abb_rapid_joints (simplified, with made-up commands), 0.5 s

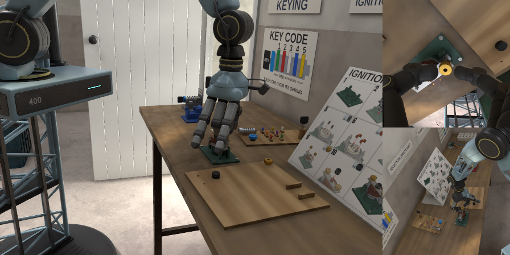R joints -39 32 -22 117 21 35 91, 595 199 77, -1 0 -100, 2 -100 0, 23, tips 0 -24 158, 30 121 160, 0 22 160, -30 122 160. Torso joints 469. Camera 887 -555 376, -44 83 -33, 88 48 3
MoveAbsJ [-38.7,31.9,-22.4,117.4,20.7,34.9,91.0], v10, fine, tool0;
g_MoveTo 23.2;
Set_thumb [0.0,-24.3,157.9];
Set_index [30.3,121.2,160.2];
Set_middle [0.0,22.1,160.3];
Set_ring [-30.3,121.5,159.9];
Set_torso [468.7];

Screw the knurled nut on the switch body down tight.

MoveAbsJ [-26.1,30.5,-7.1,116.8,6.9,33.9,43.7], v150, fine, tool0;
g_MoveTo 22.2;
Set_thumb [0.0,-23.7,158.1];
Set_index [30.3,126.2,156.1];
Set_middle [0.0,22.0,160.2];
Set_ring [-30.3,124.6,156.9];
